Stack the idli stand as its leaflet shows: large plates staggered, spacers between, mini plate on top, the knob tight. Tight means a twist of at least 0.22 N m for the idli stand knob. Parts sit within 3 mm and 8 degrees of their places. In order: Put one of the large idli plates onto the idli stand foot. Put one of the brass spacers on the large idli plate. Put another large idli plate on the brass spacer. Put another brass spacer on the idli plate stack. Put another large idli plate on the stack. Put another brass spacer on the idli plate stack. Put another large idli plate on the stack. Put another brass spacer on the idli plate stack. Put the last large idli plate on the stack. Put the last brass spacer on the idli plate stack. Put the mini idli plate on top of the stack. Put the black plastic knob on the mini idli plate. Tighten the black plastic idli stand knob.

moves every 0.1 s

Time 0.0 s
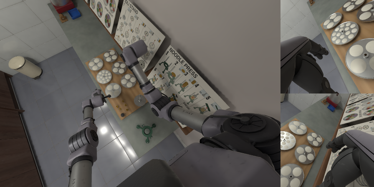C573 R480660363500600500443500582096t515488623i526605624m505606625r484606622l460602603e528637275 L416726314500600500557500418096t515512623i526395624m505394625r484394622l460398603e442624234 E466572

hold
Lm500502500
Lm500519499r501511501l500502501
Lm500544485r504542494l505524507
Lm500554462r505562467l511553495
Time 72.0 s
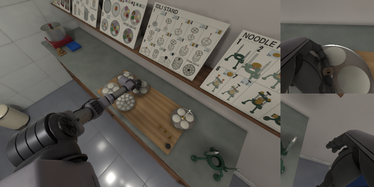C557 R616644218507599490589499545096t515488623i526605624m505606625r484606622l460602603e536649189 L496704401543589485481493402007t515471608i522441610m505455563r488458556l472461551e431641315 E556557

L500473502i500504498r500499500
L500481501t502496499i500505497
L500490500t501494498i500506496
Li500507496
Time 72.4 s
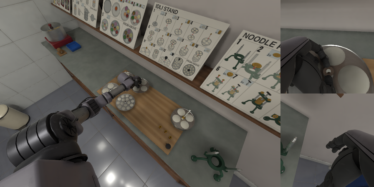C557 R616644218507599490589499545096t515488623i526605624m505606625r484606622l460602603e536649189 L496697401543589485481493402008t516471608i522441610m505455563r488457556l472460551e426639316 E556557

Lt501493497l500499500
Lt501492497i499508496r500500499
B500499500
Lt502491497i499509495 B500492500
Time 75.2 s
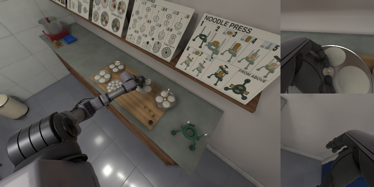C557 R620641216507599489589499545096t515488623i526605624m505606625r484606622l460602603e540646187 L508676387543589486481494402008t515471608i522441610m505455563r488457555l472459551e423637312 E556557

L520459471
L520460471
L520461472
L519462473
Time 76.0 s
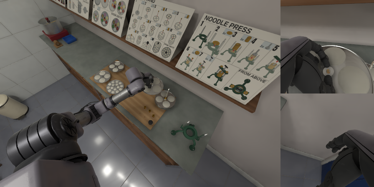C557 R620641216507599489589499545096t515488623i526605624m505606625r484606622l460602603e540646187 L520651368543589486481493402008t515471608i522441610m505455563r488457555l472459551e432641308 E556557

hold
hold
hold
Lt503491498i499510495
hold
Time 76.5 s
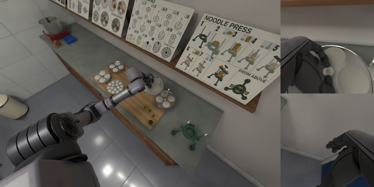C557 R620641216507599490589499545096t515488623i526605624m505606625r484606622l460602603e540646187 L521650368543589485481493402008t515471608i522441610m505455563r488457555l472459551e432641308 E556557

hold
hold
L507500500
L515500499
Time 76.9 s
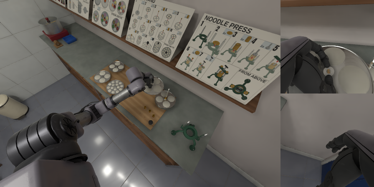C557 R620641216507599490589499545096t515488623i526605624m505606625r484606622l460602603e540646187 L521650368543589485481493402007t516471609i522441610m505455563r488457555l472459551e434641308 E556557

L528500496
L537500495
L544501494500501500500
L545501494
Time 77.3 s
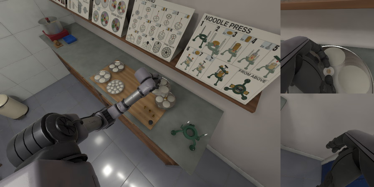C557 R620641216507599489589499545096t515488623i526605624m505606625r484606622l460602603e540646187 L535651366543589485480493402008t516471609i522441610m505455563r488457555l472459551e454645301 E556557

L543500494
L539500494
L528502496
L516505498
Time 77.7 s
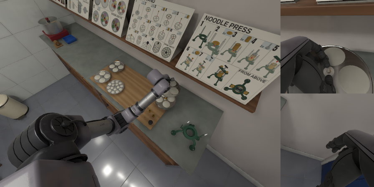C557 R620641216507599489589499545096t515488623i526605624m505606625r484606622l460602603e540646187 L550651364543589484480493402008t516471609i522441610m505455563r488457555l472459551e472644295 E556557

L505508499
L501511500
L500513500
L500513500
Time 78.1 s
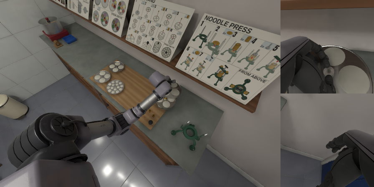C557 R620641216507599489589499545096t515488623i526605624m505606625r484606622l460602603e540646187 L552656364543589485480493402008t516471609i522441610m505455563r488457555l472459551e473644294 E556557

L499512500
L500508500
L500504501
hold
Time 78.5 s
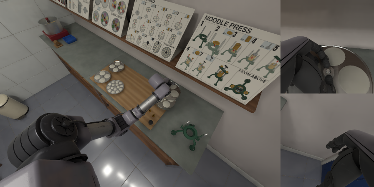C557 R620641216507599489589499545096t515488623i526605624m505606625r484606622l460602603e540646187 L552660363543589485480493402008t516471609i522441610m505455563r488457555l472459551e472645293 E556557

hold
hold
L500505500
L500513500500501500500
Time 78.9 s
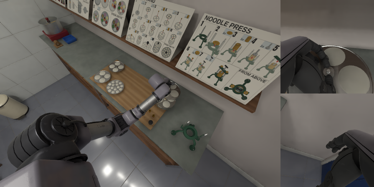C557 R620641216507599490589499545096t515488623i526605624m505606625r484606622l460602603e540646187 L552660364543589485480493402008t516471609i522441610m505455563r488457555l472459551e471645293 E556557

L500525500
L500533500
L500540500
L500540500
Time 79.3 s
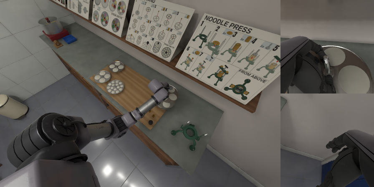C557 R620641216507599489589499545096t515488623i526605624m505606625r484606622l460602603e540646187 L552671363543589484479493402008t516471609i522441610m505455563r488457555l472459551e469646291 E556557

L500535500
L500526500
L500516500501501500500
L500509500t501493497i499507496
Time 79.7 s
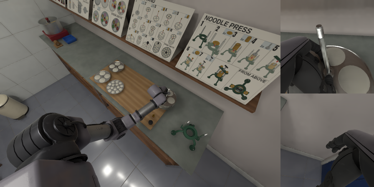C557 R620641216507599489589499545096t515488623i526605624m505606625r484606622l460602603e540646187 L552685363543589484479493403008t516471609i522441610m505455563r488457555l472459551e468647289 E556557

L500503500500500500500t501498499i500503499
Lt500501500i500499500
L500501500
Lt500501500i500499500
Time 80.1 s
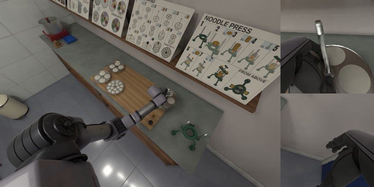C557 R620641216507599490589499545096t515488623i526605624m505606625r484606622l460602603e540646187 L552685363543589484479493403010t516472609i522440611m505455563r488457555l472459551e468647289 E556557

Lt500501500i500499500
Lt500503500i500497500
Lt500507500i501491499m500501503r500501503l500501502
Lt500507500i501490499m500500506r500502506l501502505
Li501491499m500500506r500502508l501502506
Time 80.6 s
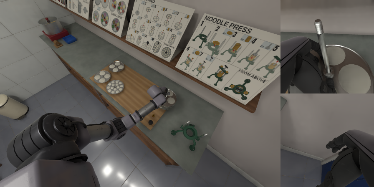C557 R620641216507599490589499545096t515488623i526605624m505606625r484606622l460602603e540646187 L552686363543589484479493403019t516479608i523432609m505456566r488459559l472461553e468647289 E556557

Lt499502500m500500506l500502505
Lt499496500i500501500m500501506r500500505l500501504
Lt500497500r500500502
Lt500495499i499505499m500500499r500500499l500499499
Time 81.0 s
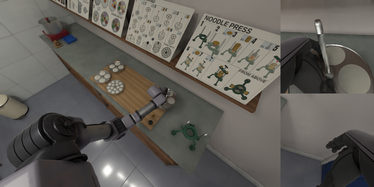C557 R620641216507599490589499545096t515488623i526605624m505606625r484606622l460602603e540646187 L552686363543589484479493403019t516478608i523430609m505456574r489460566l473463559e468647289 E556557

Lm500500497r500500497l500500497
Lt500496499i500503499m500500497r500500497
L500499500i500502500m500500498r500500498l500500498
L500496500t500499500i500500501m500501500r500500501l500499500
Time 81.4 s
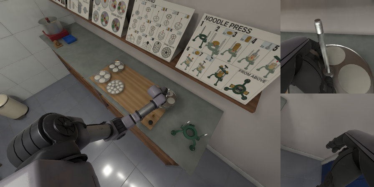C557 R620641216507599490589499545096t515488623i526605624m505606625r484606622l460602603e540646187 L552685363543589484479493403013t516473607i523434608m505456570r489460562l473462556e468647289 E556557

L499493501t500502501i500498501m500500503r500500503l500500502
L493492503t500503501i500497501m500500504r500500504l500500504
L485492505
L471492507
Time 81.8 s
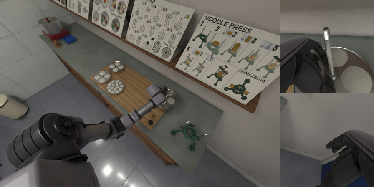C557 R620641216507599490589499545096t515488623i526605624m505606625r484606622l460602603e540646187 L549683364543589484479493403016t516475608i523431609m505457574r489460566l473462559e466648290 E556557

L461492506
L456494499
L457498491
L458505484500499500500
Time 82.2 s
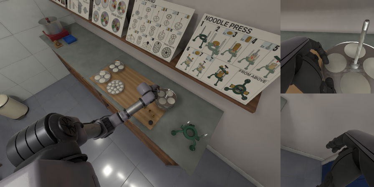C557 R619640217507599490589499545096t515488623i526605624m505606625r484606622l460602603e540645187 L533679365543589485479493403017t516476608i523431609m505456574r489460566l473462560e448649292 E556557

L457514482
L457525481
L459532482
L464535484499499500500
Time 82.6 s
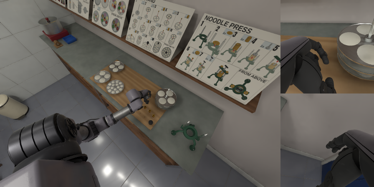C557 R620641216507599490589499545096t515488623i526605624m505606625r484606622l460602603e540646187 L518687358543589485480494402017t516476608i523431609m505456574r489460566l473462560e428650286 E556557

L469533486
L480523491
L488514495
L495506498
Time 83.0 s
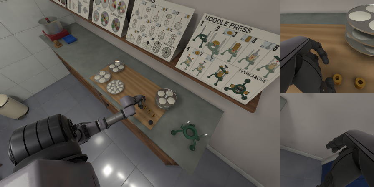C557 R620641216507599490589499545096t515488623i526605624m505606625r484606622l460602603e540646187 L506699353543589485481493402017t516476608i523431609m505456574r489460566l473462560e419649281 E556557

L498502499
hold
hold
L504503499
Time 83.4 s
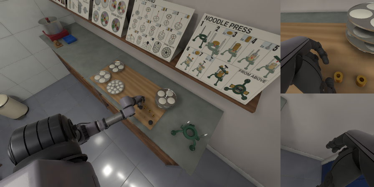C557 R620641216507599490589499545096t515488623i526605624m505606625r484606622l460602603e540646187 L506700352543589485481493402017t516476608i523431609m505456574r489460566l473462560e418649281 E556557

L508506497
L512510496
L512513495
L509513497
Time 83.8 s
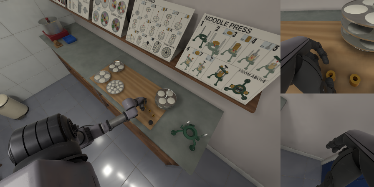C557 R620641216507599489589499545096t515488623i526605624m505606625r484606622l460602603e540646187 L510703351543589485480493402017t516476608i523431609m505456574r489460566l473462560e424651278 E556557

L504512498
L500509500
L499507500
hold
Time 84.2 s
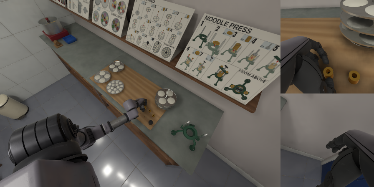C557 R620641216507599490589499545096t515488623i526605624m505606625r484606622l460602603e540646187 L511707351543589485481493402017t516476608i523431609m505456574r489460566l473462560e426652277 E556557

hold
hold
Lt500497500i500503500
Lt500495500i500505500
hold
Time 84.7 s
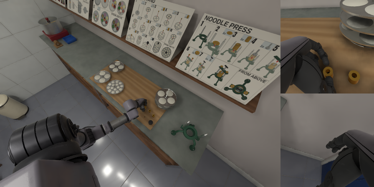C557 R620641216507599490589499545096t515488623i526605624m505606625r484606622l460602603e540646187 L511707351543589485481493402012t516472608i523435609m505456574r489460566l473462560e426652277 E556557

Li500505500
Li500505500
Lt500499500i500505500
Lt500498500i500505500
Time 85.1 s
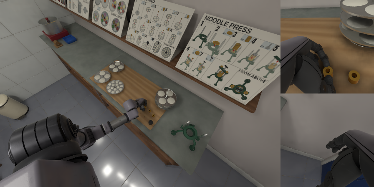C557 R620641216507599490589499545096t515488623i526605624m505606625r484606622l460602603e540646187 L511707351543589485481493402007t516471608i522440610m505456574r489460566l473462560e426652277 E556557

Lt500501500i500501500
Lt500498499i500502499m500500499r500500499l500500499
Lt501495498i500504497m500500497r500500497l500500497
Lt501493498i500505497
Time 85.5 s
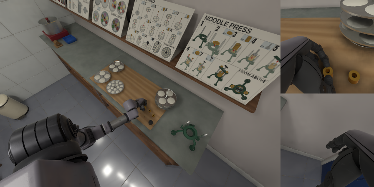C557 R620641216507599490589499545096t515488623i526605624m505606625r484606622l460602603e540646187 L511707351543589485481493402006t516470608i522441609m505456572r489460564l473462558e426652277 E556557

Lm500500497r500500497l500500498
Lt501493498i500506497m500500497r500500497l500500498
Lm500500497r500500497l500500498
Li500507497m500500497r500500497l500500498
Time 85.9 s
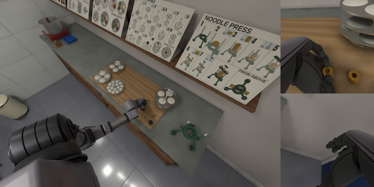C557 R620641216507599490589499545096t515488623i526605624m505606625r484606622l460602603e540646187 L511707351543589485481493402005t515469608i522441609m505456568r489460561l473462555e426652277 E556557

Lm500500497r500499497l500500498
hold
L500498500m500500497r500499498l500499498
L500494500
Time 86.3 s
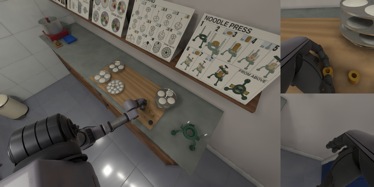C557 R620641216507599490589499545096t515488623i526605624m505606625r484606622l460602603e540646187 L511707350543589485481493402005t515469608i522441610m505456565r488458558l473461553e426652277 E556557

L502484501m500499498r500499498l500499498
L506473503
L513463506
L522456509
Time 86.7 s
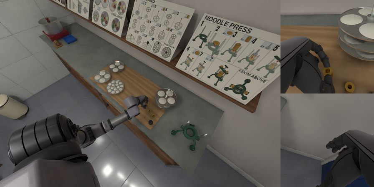C557 R620641216507599490589499545096t515488623i526605624m505606625r484606622l460602603e540646187 L514695352543589485481493402006t515469608i522441610m505455563r488458556l472461551e426652279 E556557

L529454512
L532456513
L533457513
L533458513
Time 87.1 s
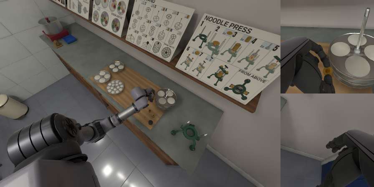C557 R620641216507599489589499545096t515488623i526605624m505606625r484606622l460602603e540646187 L525679356543589485481493402006t515469608i522441610m505455563r488458556l472461551e439652286 E556557

L534457514
L534457514
L532459513
L531460512
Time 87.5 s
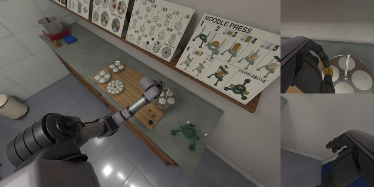C557 R620641216507599489589499545096t515488623i526605624m505606625r484606622l460602603e540646187 L539662362543589485481493402006t515469608i522441610m505455563r488458556l472461551e457648293 E556557

L526467510
L518478507501500500500
L510488504
L504495501
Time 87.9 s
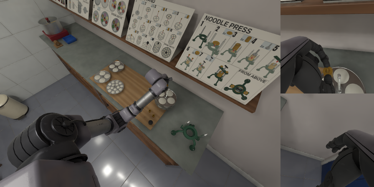C557 R620641216507599489589499545096t515488623i526605624m505606625r484606622l460602603e540646187 L547652365543589486481493402006t515469608i522441610m505455563r488458556l472461551e468644297 E556557

hold
hold
hold
L503501499
L506501498
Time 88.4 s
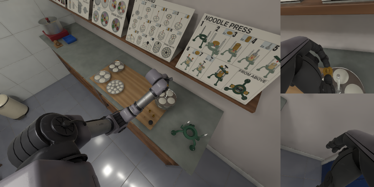C557 R620641216507599490589499545096t515488623i526605624m505606625r484606622l460602603e540646187 L548652365543589486481493402006t515469608i522441610m505455563r488458556l472461551e469644297 E556557

L511501496
L512501495
L510502496
L505502498
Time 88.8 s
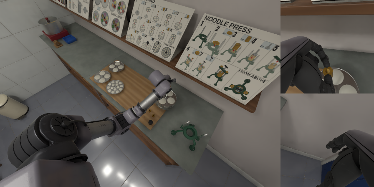C557 R620641216507599489589499545096t515488623i526605624m505606625r484606622l460602603e540646187 L552652363543589486481493402006t515469608i522441610m505455563r488458556l472461551e473644294 E556557

L502504499
L501506499
L500508499
L500507500
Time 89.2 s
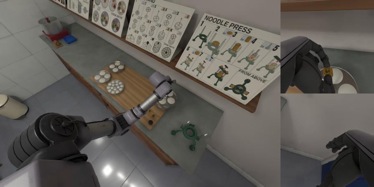C557 R620641216507599489589499545096t515488623i526605624m505606625r484606622l460602603e540646187 L552655363543589486481494402006t515469608i522441610m505455563r488458556l472461551e473644293 E556557

hold
hold
hold
L500506500
L500513500
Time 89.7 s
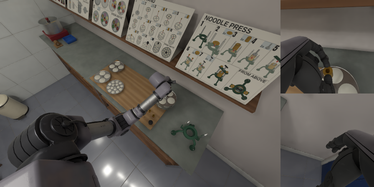C557 R620641216507599490589499545096t515488623i526605624m505606625r484606622l460602603e540646187 L552656363543589486481494402006t515469608i522441610m505455563r488458556l472461551e473644293 E556557

L499525500
L500534500
L500540500
L500540500
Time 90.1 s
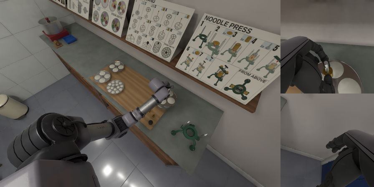C557 R620641216507599489589499545096t515488623i526605624m505606625r484606622l460602603e540646187 L552667363543589485480493402006t515469608i522441610m505455563r488458556l472461551e470646290 E556557

L500535500
L499527500
L500517500
L500509500t501495498i500505497m500500499l500499499
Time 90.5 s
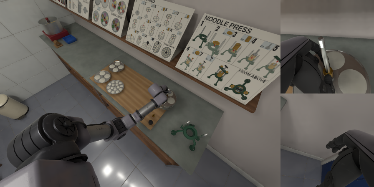C557 R620641216507599489589499545096t515488623i526605624m505606625r484606622l460602603e540646187 L552680363543589485480493402006t515469608i522441610m505455563r488458556l472461551e469647289 E556557

L501503500t500498499i500502499m500500499l500499500
L500501500t500501500i500499500m500500501l500501500
Lm500500501l500501501
Lt500501500i500499500
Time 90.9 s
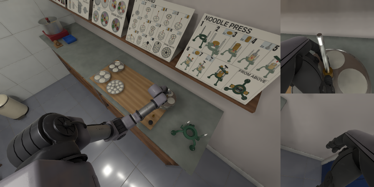C557 R620641216507599490589499545096t515488623i526605624m505606625r484606622l460602603e540646187 L552681363543589486481494402008t515471608i522440610m505455564r488458556l472461551e469647288 E556557

Lt500501500i500499500
Lt500503500i500497500
Lt500505500i500493500m500501503r500501503l500501502
Lt500503500i500495500m500501506r500501505l500501504
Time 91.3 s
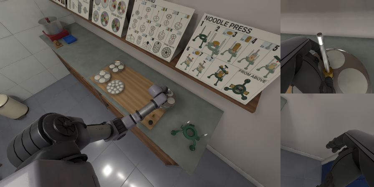C557 R620641216507599490589499545096t515488623i526605624m505606625r484606622l460602603e540646187 L552681363543589486481494402014t515475608i523435610m505456565r488458558l473462553e469647288 E556557

Lt500501500m500501507r500501505l500501505
Lt500499500m500500506r500501506l500501505
Lm500500504r500501505
Lm500500503l500500502
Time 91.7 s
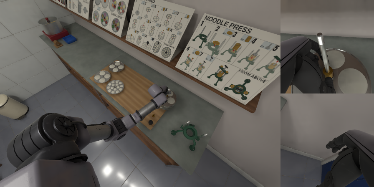C557 R620641216507599490589499545096t515488623i526605624m505606625r484606622l460602603e540646187 L552681363543589486481494402014t515474608i523434610m505457572r489460564l473463558e469647288 E556557

Lr500500502
hold
L499499500t500501500i500498500
L495496502t500505500i500495500
L488492505
L475491511i500497500
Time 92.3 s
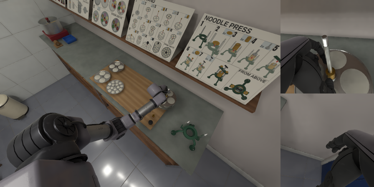C557 R620641216507599490589499545096t515488623i526605624m505606625r484606622l460602603e540646187 L551680364543589486481493402018t515477608i523430610m505457574r489460566l473462559e467648289 E556557

L462492517
L452499523500502500500
L449506526499503500500
L450511527499503500500
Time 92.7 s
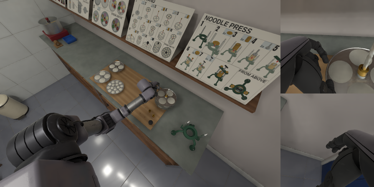C557 R620641216507599490589499545096t515488623i526605624m505606625r484606622l460602603e540646187 L535679371543589485479494402021t515479608i523429610m505457574r489460566l473462559e449647298 E556557

L452512526500503499500
L453514526500504500500
L452515526500504500500
L453514526500503500500
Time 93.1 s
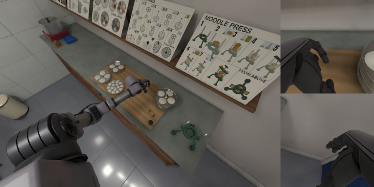C557 R620641216507599490589499545096t515488623i526605624m505606625r484606622l460602603e540646187 L513684383542589482474493404021t515479608i523429610m505457574r489460566l473462559e430641308 E556557

L452515526500503500500
L453514526500503500500
L454514526500503500500
L455514524500503500500
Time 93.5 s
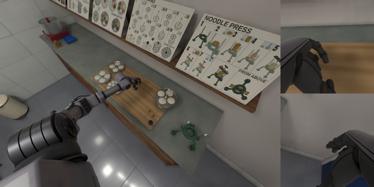C557 R620641216507599490589499545096t515488623i526605624m505606625r484606622l460602603e540646187 L494690394541589480469493405021t515479608i523429610m505457574r489460566l473462559e417632315 E556557

L458513522500503500500
L468510517
L480506512500501500500
L492503505
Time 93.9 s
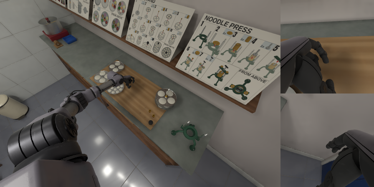C557 R619640217507599490589499545096t515488623i526605624m505606625r484606622l460602603e540645187 L481693401541589479466493406021t515479608i523429610m505457574r489460566l473462559e414625320 E556557

hold
hold
hold
hold
B500501500
